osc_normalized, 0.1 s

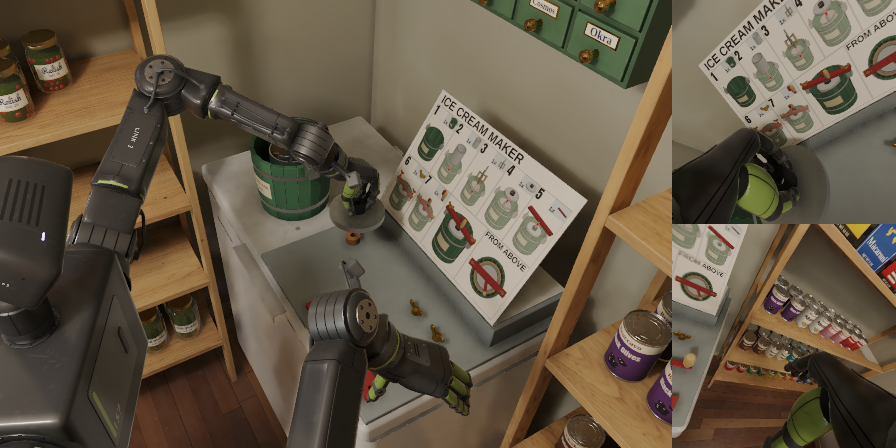R 523 -52 1112, 0 0 -100, 100 0 0, 96, tips 15 -12 123, 21 106 124, 4 106 125, -13 107 122, -28 104 102. L 495 439 1027, 1 0 -100, -84 -54 -1, 25, tips 15 -26 124, 21 -63 126, 4 -69 125, -13 -60 121, -28 -63 109. Base. Camera 384 -481 1852, 5 72 -69, 100 -7 0

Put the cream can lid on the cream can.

[0.000, 0.000, 0.000, 0.000, 0.000, 0.000, -1.00, 0.000, 0.000, 0.000, 0.000, 0.000, 0.000, 0.000, 0.000, 0.000, 0.000, 0.000, 0.000, 0.000, 0.000, 0.000, -0.054, 0.091, 0.133, -0.002, 0.003, 0.018, 0.78, 0.000, 0.000, 0.000, 0.000, 0.000, 0.000, 0.000, 0.000, 0.000, 0.000, 0.000, 0.000, 0.000, 0.000, 0.000, 0.000, 0.000, 0.000]
